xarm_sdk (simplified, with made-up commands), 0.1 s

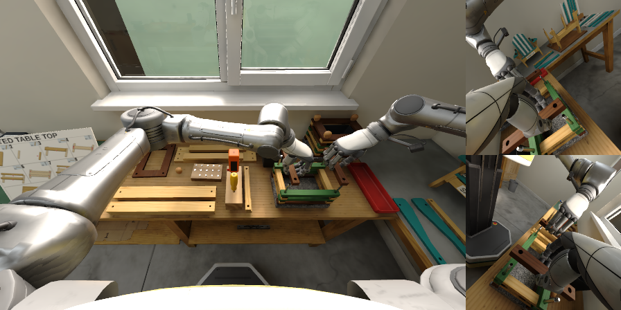R 485 -388 213, 0 0 -100, -5 100 0, 18, tips 16 34 134, 25 69 135, 6 68 135, -11 67 131. L 455 -217 214, 0 0 -100, 5 100 0, 18, tips 16 -34 134, 24 -69 135, 6 -68 135, -11 -67 131. Base. Head 0 49. Camera 134 -3 675, 66 0 -75, 0 -100 0
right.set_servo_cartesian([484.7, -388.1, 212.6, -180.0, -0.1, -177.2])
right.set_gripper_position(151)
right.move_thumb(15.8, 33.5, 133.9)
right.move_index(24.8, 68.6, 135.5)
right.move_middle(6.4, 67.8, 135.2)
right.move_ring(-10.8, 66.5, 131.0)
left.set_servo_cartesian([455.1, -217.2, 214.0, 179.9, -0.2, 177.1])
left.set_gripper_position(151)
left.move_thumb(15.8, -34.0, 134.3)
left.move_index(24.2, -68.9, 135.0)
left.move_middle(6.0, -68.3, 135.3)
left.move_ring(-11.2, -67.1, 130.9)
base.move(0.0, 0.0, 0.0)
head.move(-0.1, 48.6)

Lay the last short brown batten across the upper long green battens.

right.set_servo_cartesian([484.9, -390.1, 211.4, -180.0, -0.1, -177.2])
right.set_gripper_position(28)
right.move_thumb(12.8, 59.6, 123.9)
right.move_index(23.1, 53.8, 130.5)
right.move_middle(5.7, 61.0, 132.1)
right.move_ring(-11.0, 62.0, 129.7)
left.set_servo_cartesian([455.2, -216.3, 213.0, 179.9, -0.2, 177.2])
left.set_gripper_position(30)
left.move_thumb(14.8, -61.0, 124.3)
left.move_index(23.2, -54.2, 130.3)
left.move_middle(6.6, -60.5, 132.4)
left.move_ring(-11.1, -62.6, 129.2)
base.move(0.0, 0.2, 0.0)
head.move(-0.2, 48.6)
